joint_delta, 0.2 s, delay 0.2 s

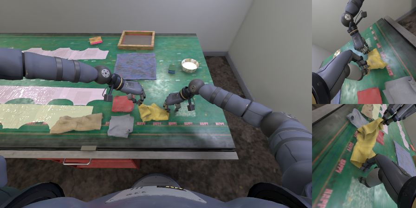R joints 51 34 -72 83 80 -56 -42, 519 -94 867, -1 -8 -100, 17 98 -8, 20, tips 15 29 124, 24 64 126, 6 65 125, -10 40 66, -21 40 60. L joints 101 37 -131 98 -42 22 121, 502 93 973, 1 -7 -100, -18 98 -7, 0, tips 17 -43 122, 24 -54 125, 7 -53 124, -10 -43 56, -22 -42 51. Torso joints 799. Base. Head 0 55. Camera 122 1 1499, 57 0 -82, 0 -100 0

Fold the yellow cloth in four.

R500500499497498500499499t500500500i499498499m500499501l500500500 L566506417596493366584500t500486494i497509496m498507496r500500500l500500500
